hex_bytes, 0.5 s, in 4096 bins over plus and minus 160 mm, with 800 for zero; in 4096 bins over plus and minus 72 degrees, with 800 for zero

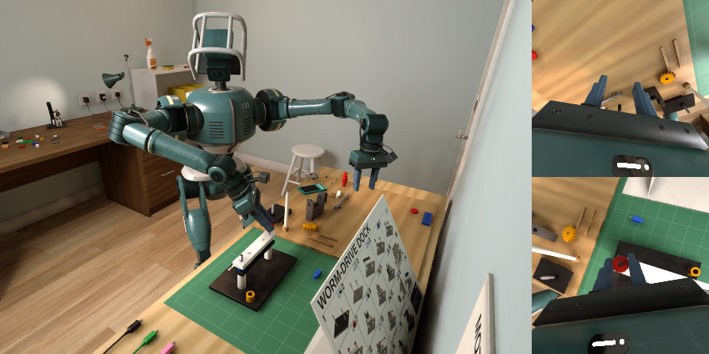R 23 508 771, 61 79 -2, -2 0 -100, 26. L 334 467 945, 0 100 1, -97 0 -24, 46. Base. Camera 637, 1 42 91, 100 -3 0

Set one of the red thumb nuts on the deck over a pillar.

7D07FF842800800800FF5800800800800800800958800800800
